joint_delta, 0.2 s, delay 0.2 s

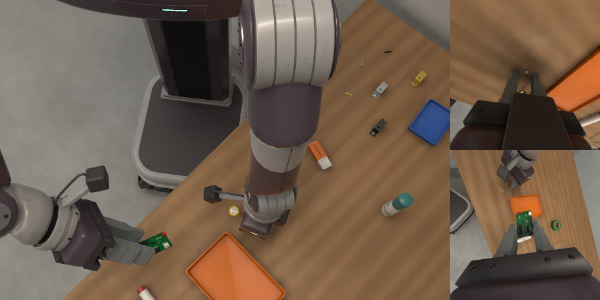R joints -14 39 38 57 55 49 14, 533 76 1043, 2 65 -76, 61 60 52, 34. L joints 11 58 14 98 10 10 56, 432 254 863, 0 -3 -100, 97 -22 1, 30. Torso joints 825. Camera 595 224 1695, -33 -6 -94, -14 99 -1

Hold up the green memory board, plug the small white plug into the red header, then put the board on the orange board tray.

R500499501501500500500490 L501500502498505498492500
